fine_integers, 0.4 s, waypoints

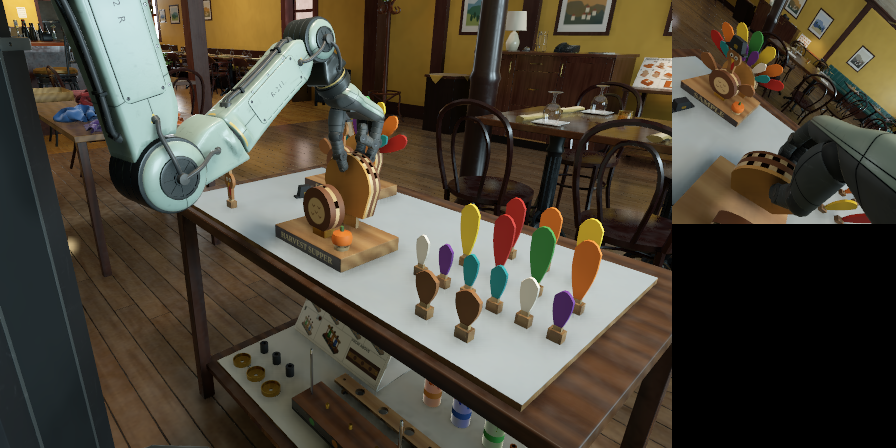R 386 384 186, 0 0 -100, 75 66 0, 26, tips 20 32 148, 31 77 150, 8 78 150, -13 51 67. Base. Camera 370 -538 420, -2 93 -38, 100 2 1
38620,38448,18560,12862,28618,-18,2627,1954,3199,14839,3083,7690,15006,849,7782,14953,-1345,5144,6718,0,0,0

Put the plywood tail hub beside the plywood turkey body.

38737,38553,17835,13135,28641,241,1168,2295,6106,13870,2892,6038,14496,697,6393,14359,-1340,5060,6771,-8,0,-3
